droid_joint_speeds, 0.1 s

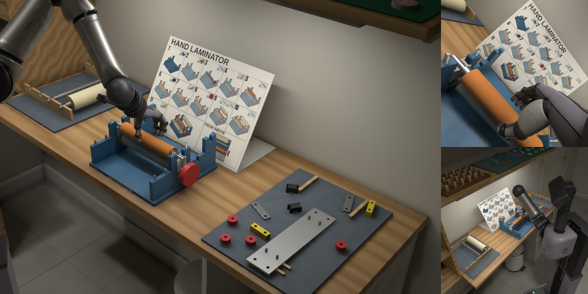R joints 151 35 -96 128 -70 53 53, 78 -532 977, 2 2 -100, 50 -86 0, 48, tips 12 9 104, 17 70 105, 3 69 105, -10 70 102. Torso joints 816. Base. Camera -1223 -296 1779, 80 -28 -54, -31 -95 2

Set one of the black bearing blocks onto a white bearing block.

[-0.04, -0.35, -0.10, -0.27, -0.74, 0.23, 0.45, 0.41, 0.000, 0.000, 0.000, 0.000, 0.000, 0.000, 0.000, 0.000, 0.000, 0.000, 0.000, 0.000, -0.001, 0.000, 0.000, 0.00]
